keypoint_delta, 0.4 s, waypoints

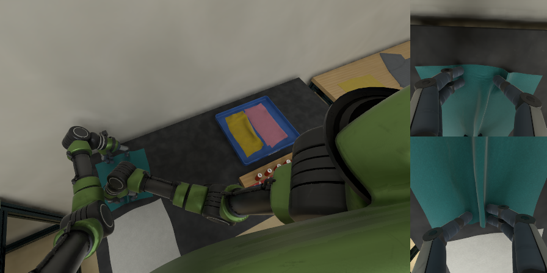R -339 846 184, 2 100 0, 93 -2 37, 25, tips 0 -20 144, 12 22 145, -12 22 145. L -417 844 376, -1 100 0, 93 1 37, 51, tips 0 35 146, 12 -34 147, -12 -32 147. Base. Camera 861, 0 86 50, 100 0 0

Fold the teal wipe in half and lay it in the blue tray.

R500501500522500509478501492t500511498i500490499m500489499 L501503500494500498502499501t500499500i500503499m500500500 B500500500
